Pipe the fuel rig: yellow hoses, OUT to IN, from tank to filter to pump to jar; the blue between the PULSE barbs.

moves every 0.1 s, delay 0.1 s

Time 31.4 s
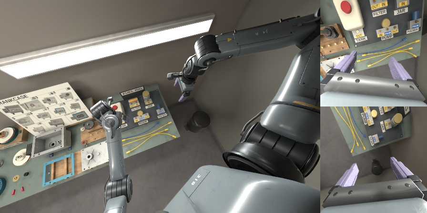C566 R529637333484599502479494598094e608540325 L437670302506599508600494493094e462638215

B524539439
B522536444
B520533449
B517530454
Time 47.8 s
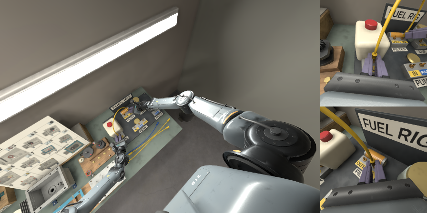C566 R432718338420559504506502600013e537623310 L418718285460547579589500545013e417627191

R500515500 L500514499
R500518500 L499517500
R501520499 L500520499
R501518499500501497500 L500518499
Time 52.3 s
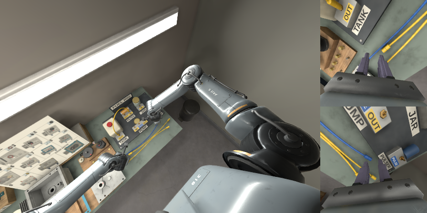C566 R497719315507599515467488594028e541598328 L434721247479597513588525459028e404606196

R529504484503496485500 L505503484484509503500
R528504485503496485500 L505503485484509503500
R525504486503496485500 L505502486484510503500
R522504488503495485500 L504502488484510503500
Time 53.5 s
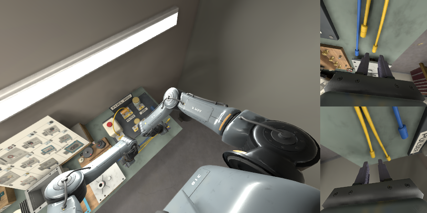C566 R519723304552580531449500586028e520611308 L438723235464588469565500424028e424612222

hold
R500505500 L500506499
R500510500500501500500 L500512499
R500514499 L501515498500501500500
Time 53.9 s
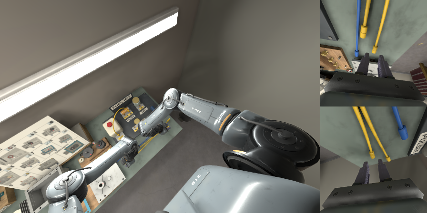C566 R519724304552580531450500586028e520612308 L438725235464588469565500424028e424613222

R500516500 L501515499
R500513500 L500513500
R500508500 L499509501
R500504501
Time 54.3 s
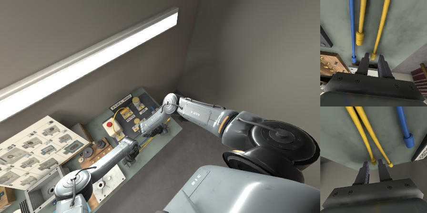C566 R519730304552580530450500587028e520616304 L438731235464588469565500424028e427616222

L501501500
hold
R500500500500501500472 L500500500500500500472
hold
hold
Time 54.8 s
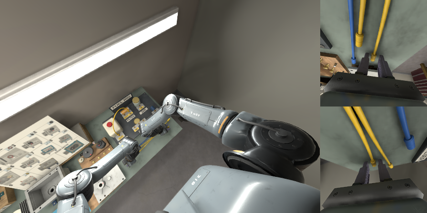C566 R519731304552580530451500587028e520617303 L438731235464588469564500424028e428617222

hold
hold
hold
hold
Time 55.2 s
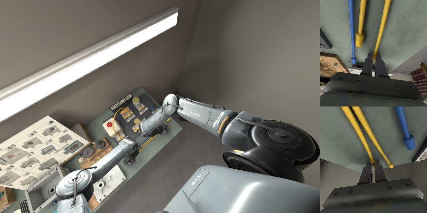C566 R519731304553580530451500587013e520617303 L438731235464588469564500424013e428617222

hold
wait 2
R499497500499500502500 L500497500502499499500
R498493500499501504500 L501493501504498498500
R494487502498503507500 L501488505507497497500
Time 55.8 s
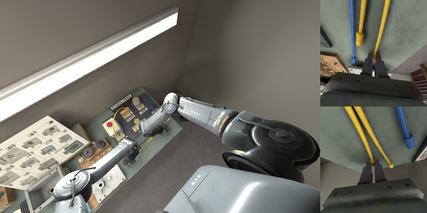C566 R519730304551581529451499587013e520616304 L438730235465589471565501424013e427616221

R489482503497505511500 L502484508511496496500
R482477506497506514500 L503480513514495495500
R475474506496507516500 L504478517516494494500
R469475507496507517500 L504480521516494493500
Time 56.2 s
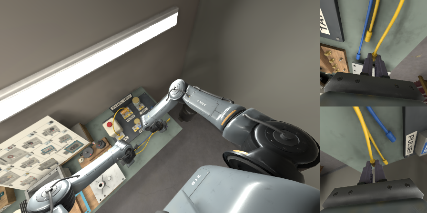C566 R512721305537590522458495591013e527607316 L439723239472595485570510430013e416610215

R467477507496507517500 L504484524516494493500
R467482506497507517500 L504488526517494493500
R467487505497507517500 L504492527517494492500
R467491504497507517500 L504494528516494492500
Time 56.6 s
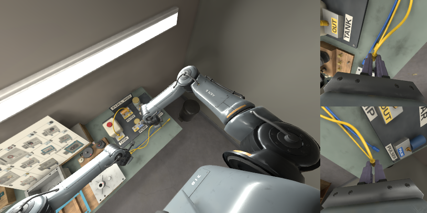C566 R498712308515598515471490595013e536597326 L441716250483598507578518440013e407604206

R467494504497508517500 L505496530516494492500
R468498504497508518500 L506498531516494492500
R469501504497507518500 L506498531516494492500
R468503505498507518500e512505502 L506499531517494492500
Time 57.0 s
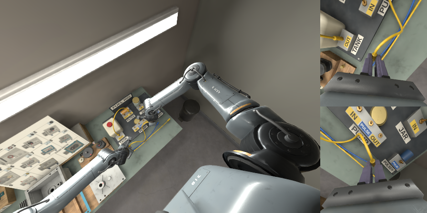C566 R483710310490599510485489598013e543596329 L443714264493595530586521453013e403603199

R466505506498507518500 L506499532517494491500
R463506507498507518500 L506498532516494491500
R461505511498507518500 L506498533516494492500
R457503513499507517500 L506497533516494492500
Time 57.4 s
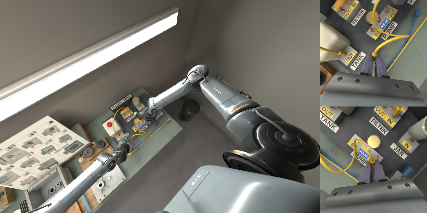C566 R467711313465593510499489599013e548599329 L446713278501586552592519466013e404607195

R452501514499506517500 L505497532516494491500
R448499516499506518500 L503496530516494491500
R447497518499506518500 L502496529516493491500
R447495519499506517500 L501498526515493491500
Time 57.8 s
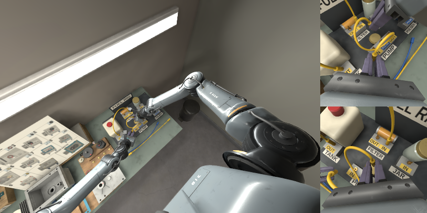C566 R446711320443581512511493599013e545606325 L447711292505570571597513480013e407613194

R450494519499506517500 L499499523515494491500
R460495516499506515500 L497500517513494492500
R473497513499505513500 L499501511511495493500
R486499509500503509500 L499502506508496495500
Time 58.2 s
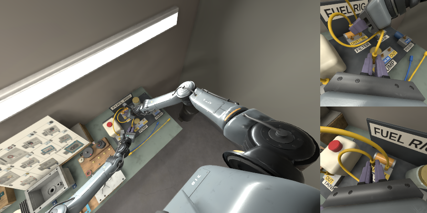C566 R426709328427566517521498598013e537613317 L447711301506554584600503491013e414621194

R495501505500501506500 L499502502505498497500
hold
L500500500501500500500
hold
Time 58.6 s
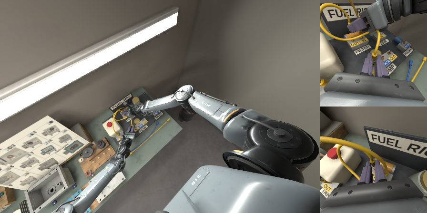C566 R424709331423561518523500597013e535617314 L446711302506548588600500493013e417625193

hold
hold
R500505499 L502504500
R500510499 L504508500
R500514498 L504510500
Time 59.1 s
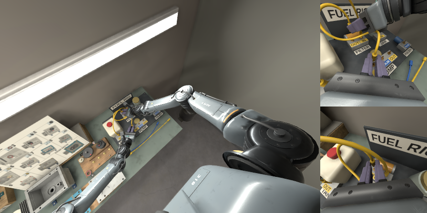C566 R424710331423561518523500597013e535617314 L447712302506547588600500493013e417626193

R499515498 L503511500
R500513498 L502509500
R500510499 L501508500
R500507500 L500506500
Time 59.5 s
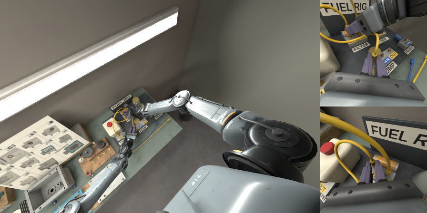C566 R424715330423561518523500597013e532621309 L448716302506547588600500493013e421628194

R500505500 L500505500
R501504500
hold
hold
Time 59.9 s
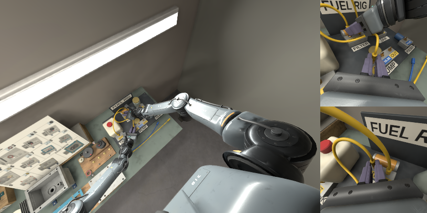C566 R424717330422560518523500597013e531622307 L448718302506546588600500493013e422630195

R501509500 L500510500
R501515500 L500515500
R500518500 L500517500
R501520500 L500520500
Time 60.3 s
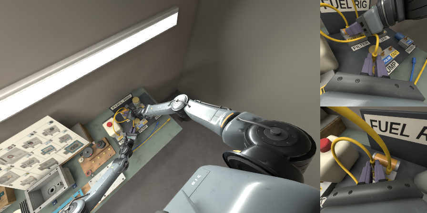C566 R424719330422559518523500597013e531624305 L448719302506545589600500493013e423631195

R501518500500501497500 L500520500
R500500500500500500500 L500499499499500500500
hold
L500499500
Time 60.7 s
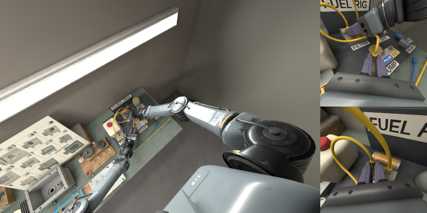C566 R424720330421558518522501597013e530625303 L448720302507544590600500493013e425632194

hold
hold
R500499500500501498500 L500498500498500501500
R500498500500501496500 L500497499497499501500
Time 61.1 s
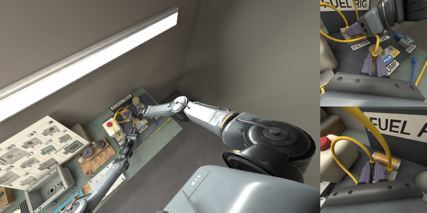C566 R424720330421558518523501597013e530625303 L448720302506545589600500493013e424632195

L500497499498500500500
R501498500
hold
hold
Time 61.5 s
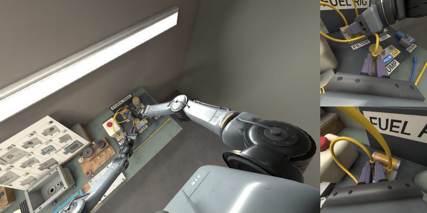C566 R424720330423561519523500597013e530624304 L448720302506548588600500493013e423630195

R501498500500500500515 L500497499501500500510
L500497499501500500506
hold
hold
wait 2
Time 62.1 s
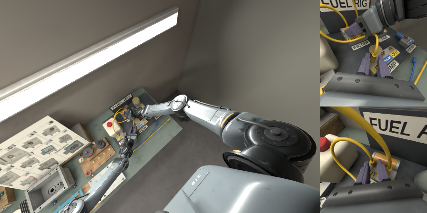C566 R424719330423561518523500597028e530623305 L448719302506547588600500493021e423630195

hold
L500500500
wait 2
R503498500501499498500 L499499497498501501500
R507495499501498495500 L499497493495502502500
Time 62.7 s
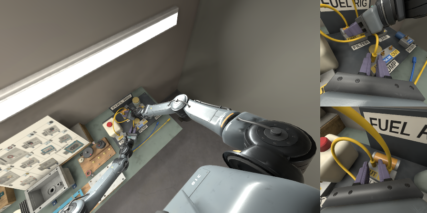C566 R424719330423561519523500597028e530623305 L448719302506547588600500493019e423630195

R515489498502495491500 L498495488491504504500
R524484498503493487500 L498494483488506506500
R533481500504492485500 L497495480487507507500
R539480500504491484500 L497498478486507507500
